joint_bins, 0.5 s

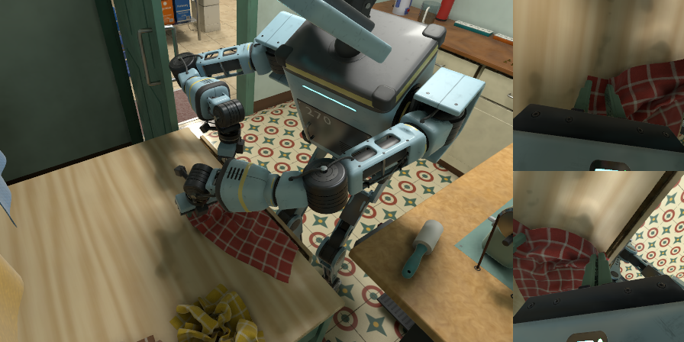R joints 91 56 -80 139 70 -93 137, 333 -209 237, 0 1 -100, -82 -57 0, 2. L joints 105 -11 -99 53 99 -60 -46, 509 -176 189, -9 -36 -93, -96 27 -1, 25. Torso joints 389. Base. Camera 875 403 974, -54 -50 -68, -70 71 4

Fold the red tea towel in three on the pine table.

128 128 128 128 128 128 128 0 126 127 128 125 127 129 126 58 128 128 128 128
